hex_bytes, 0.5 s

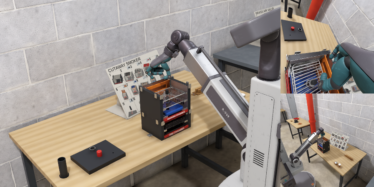R 53 677 1638, 4 100 -1, -98 4 19, 25, tips 16 17 107, 16 79 105, 6 36 86, -9 31 78, -18 32 70. Base. Camera 959, -2 41 91, 100 6 0

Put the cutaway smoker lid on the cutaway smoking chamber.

B12CC77F77FC809992BB1800800800800800800800800800800800800800800800800800800
